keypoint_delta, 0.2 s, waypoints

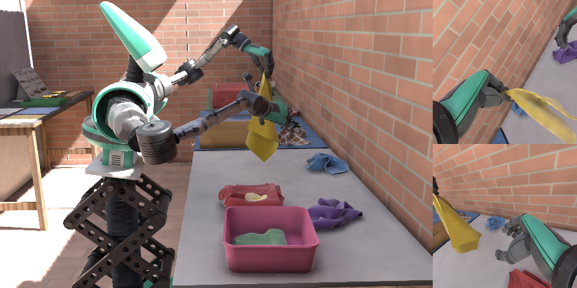R 182 317 1438, -7 65 76, 98 -11 18, 45, tips 15 17 124, 21 77 126, 4 77 125, -13 78 122, -28 80 109. L 194 190 1709, 30 95 2, -84 25 49, 0, tips 15 -44 125, 22 -54 127, 3 -48 125, -12 -47 122, -28 -49 109. Base. Camera 600, -1 27 96, 100 2 0

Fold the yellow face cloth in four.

R500500500495500499504499501t500499500m500500500 L500500500t505460478i496527487m502511494r500500500l500500500 B500500500
